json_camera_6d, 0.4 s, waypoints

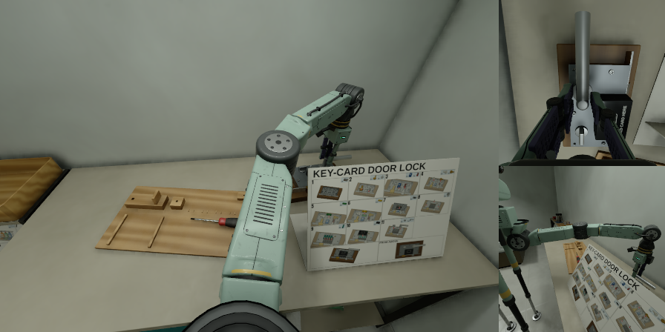R 311 -34 769, 1 75 66, 20 65 -74, 25. Base. Camera 1354, 0 -75 -66
{"arm": {"position": [0.311, -0.034, 0.769], "rotation": [0.979, -0.140, 0.145, 0.202, 0.647, -0.736], "gripper": 0.025}, "base": [0.000, 0.000, 0.000]}

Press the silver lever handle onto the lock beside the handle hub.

{"arm": {"position": [0.305, -0.073, 0.721], "rotation": [0.979, -0.137, 0.148, 0.202, 0.648, -0.735], "gripper": 0.025}, "base": [0.000, 0.000, 0.000]}
